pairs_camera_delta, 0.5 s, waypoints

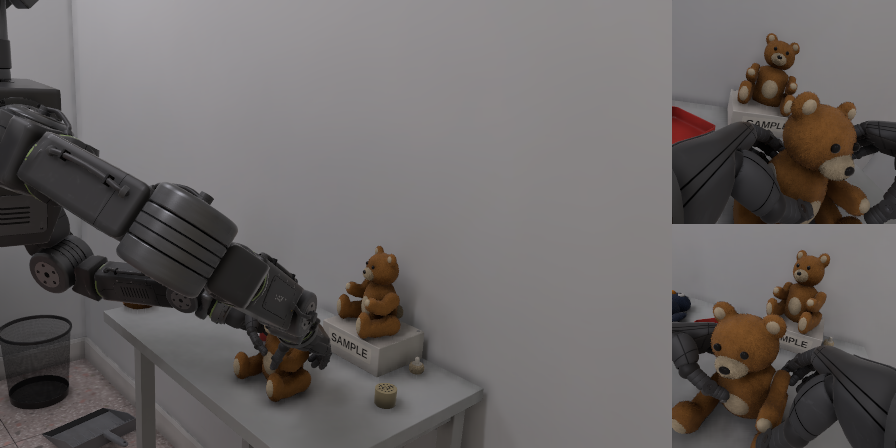R -73 229 1051, -40 72 57, 76 -10 65, 65, tips 11 1 105, 20 82 105, 3 76 105, -10 72 102, -23 75 92. L -102 221 1113, 52 68 -52, -77 12 -62, 56, tips 15 -5 105, 18 -74 105, 4 -75 105, -10 -73 102, -23 -69 92. Base. Camera 562, 6 -97 -25

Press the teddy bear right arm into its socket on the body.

R: position x=+0 y=-1 z=-1 rotation rx=+0.0 ry=-0.1 rz=-0.1 grip=+15 thumb thumb_x=+1 thumb_y=-8 thumb_z=+0 index index_x=-2 index_y=+4 index_z=+0 middle middle_x=+0 middle_y=+11 middle_z=+0 ring ring_x=+0 ring_y=+15 ring_z=+0 little little_x=+0 little_y=+11 little_z=-5 | L: position x=+0 y=+0 z=+0 rotation rx=+0.0 ry=+0.1 rz=+0.1 grip=+24 thumb thumb_x=-2 thumb_y=+15 thumb_z=-1 index index_x=-1 index_y=-18 index_z=-2 middle middle_x=-1 middle_y=-19 middle_z=-2 ring ring_x=+0 ring_y=-17 ring_z=-1 little little_x=+0 little_y=-16 little_z=-4 | base forward=+0 left=+0 turn_left=+0.0
